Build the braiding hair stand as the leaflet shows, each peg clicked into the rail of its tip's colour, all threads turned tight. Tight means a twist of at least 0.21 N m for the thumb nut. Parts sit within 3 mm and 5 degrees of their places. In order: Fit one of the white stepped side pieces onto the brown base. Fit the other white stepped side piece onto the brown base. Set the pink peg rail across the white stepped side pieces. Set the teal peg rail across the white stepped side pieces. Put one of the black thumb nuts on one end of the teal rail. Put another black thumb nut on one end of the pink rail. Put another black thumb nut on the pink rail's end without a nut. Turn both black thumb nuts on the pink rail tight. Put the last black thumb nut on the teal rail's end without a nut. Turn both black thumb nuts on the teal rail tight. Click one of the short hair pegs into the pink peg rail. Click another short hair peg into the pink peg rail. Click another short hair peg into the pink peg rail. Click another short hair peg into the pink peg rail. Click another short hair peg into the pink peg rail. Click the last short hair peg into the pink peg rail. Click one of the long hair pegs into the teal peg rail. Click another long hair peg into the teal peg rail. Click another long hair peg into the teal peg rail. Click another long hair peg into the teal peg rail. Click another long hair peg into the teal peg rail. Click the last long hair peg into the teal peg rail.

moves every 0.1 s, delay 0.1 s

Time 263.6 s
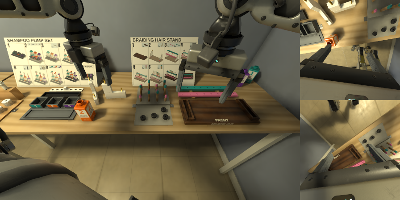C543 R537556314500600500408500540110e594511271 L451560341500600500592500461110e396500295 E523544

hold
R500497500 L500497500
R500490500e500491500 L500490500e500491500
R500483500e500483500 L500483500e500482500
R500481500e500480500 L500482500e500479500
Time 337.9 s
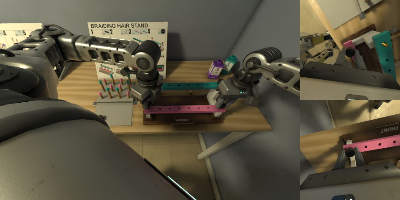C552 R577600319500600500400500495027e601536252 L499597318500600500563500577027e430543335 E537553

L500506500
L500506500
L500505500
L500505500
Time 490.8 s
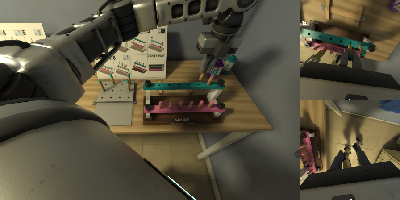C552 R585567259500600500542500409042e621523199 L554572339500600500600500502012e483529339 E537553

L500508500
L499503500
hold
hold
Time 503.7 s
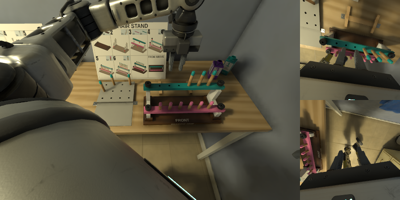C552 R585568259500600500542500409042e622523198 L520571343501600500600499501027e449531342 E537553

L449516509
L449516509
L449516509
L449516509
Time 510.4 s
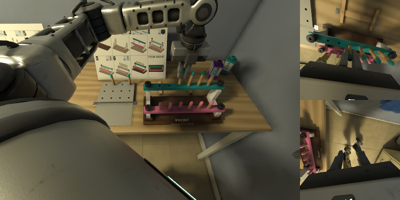C552 R585568259500600500542500409042e622524198 L533577339500600500600500502012e461531343 E537553

L500506500
L500506500
L500506500
L500508500
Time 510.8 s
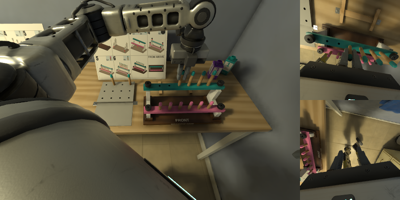C552 R585568259500600500542500409042e622524199 L533578339500600500600500502012e461532343 E537553

L500509500500500500500
L500510500
L500510500
L500509500
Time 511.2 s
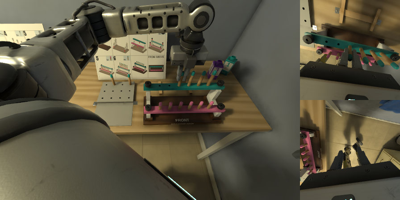C552 R585568259500600500542500409042e622524199 L533580339500600501600500502012e461532343 E537553

hold
L500507500
L500504500
L500502500
L500500500
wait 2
L500500500500500500515
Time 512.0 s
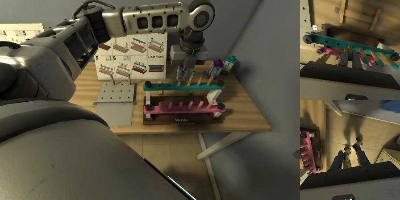C552 R585568259500600500542500409042e622524198 L533579339500600500600500502012e461532343 E537553

hold
hold
hold
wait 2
L500487500
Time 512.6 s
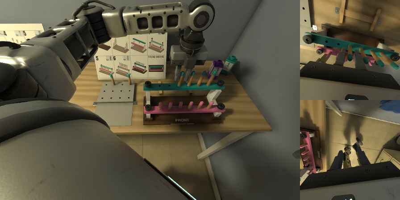C552 R585568259500600500542500409042e622524198 L533579339500600500600500502027e461532343 E537553

L499473501
L495465503
L488468506
L476484513e478492500
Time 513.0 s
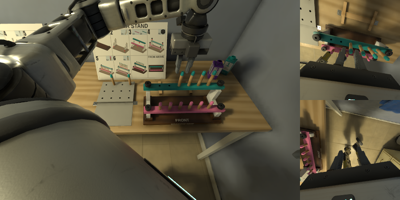C552 R585568259500600500542500409042e621524199 L530567340500600500600500502027e460527343 E537553

L466503518e467500499
L460518521e459505497
L458524523
L457525523
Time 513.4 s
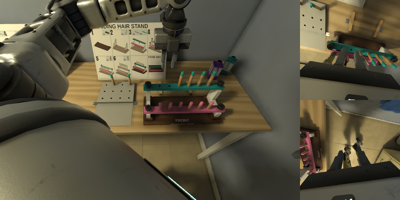C552 R585568259500600500542500409042e622524198 L514572349500600500600500502027e443529341 E537553

L457526523
L457526523
L458526523
L458526523
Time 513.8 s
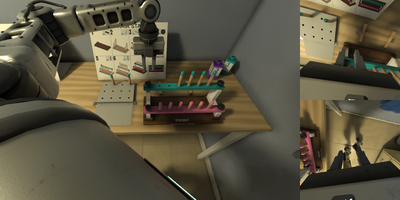C552 R585568259500600500542500409042e622524198 L496583359500600500600500502027e427532336 E537553

L458526523
L458525522
L460524521500500500500
L470520517
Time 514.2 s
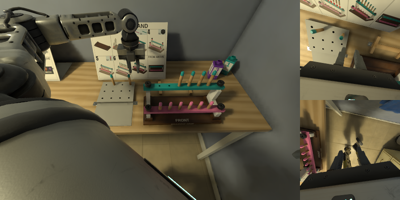C552 R585568259500600500542500409042e622524198 L478594368500600500600500502027e417533330 E537553

L481515511
L491508505
hold
L500500500
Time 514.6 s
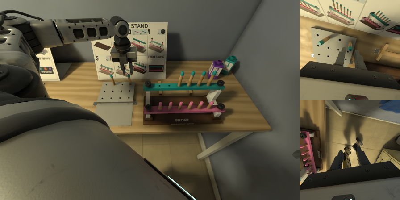C552 R585568259500600500542500409042e622524198 L472598371500600500600500502027e415534329 E537553

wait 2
L501512500
L501525500
L500529500
L500525501
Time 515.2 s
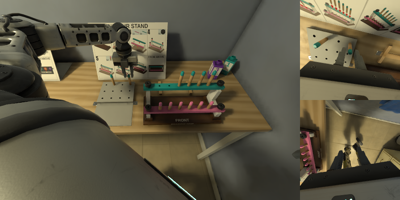C552 R585568259500600500542500409042e622524198 L473607371500600500600500502027e416536329 E537553

L500515500
L500505499500500500473
hold
hold
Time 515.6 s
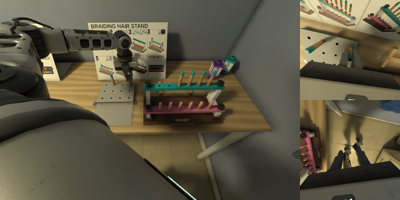C552 R585568259500600500542500409042e622524198 L472610371500600500600500502012e417537329 E537553

hold
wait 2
L501487500
L503473499e498490500
L512463492
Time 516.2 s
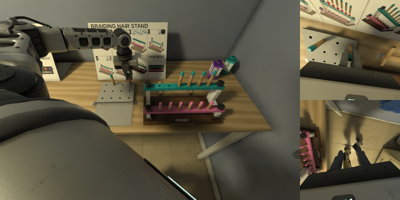C552 R585568259500600500542500409042e622524198 L473605371500600500600500502012e416535329 E537553

L522461485
L533466478
L539473474
L541477473
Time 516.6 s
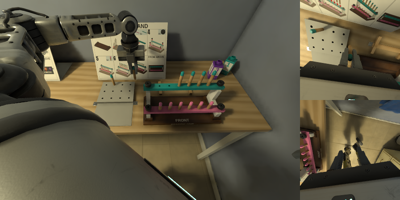C552 R585568259500600500542500409042e622524198 L486590362500600500600500502012e420533332 E537553

L541477473
L542477473e531494515
L542477473
L541477473
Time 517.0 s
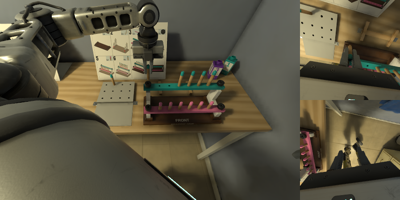C552 R585568259500600500542500409042e622524198 L504580351500600500600500502012e433531338 E537553

L540478473
L537481475
L532486479
L521498486
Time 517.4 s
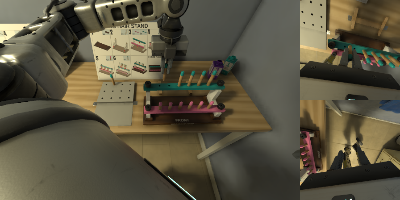C552 R585568259500600500542500409042e621524199 L520572340500600500600500502012e449529342 E537553

L510509493
L503511498
L500507500
L500503500
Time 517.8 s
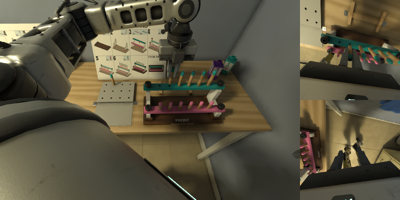C552 R585568259500600500542500409042e622524198 L522575338500600500600500502012e451531342 E537553

hold
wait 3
L500501500
L500503501
L500505501501500500500
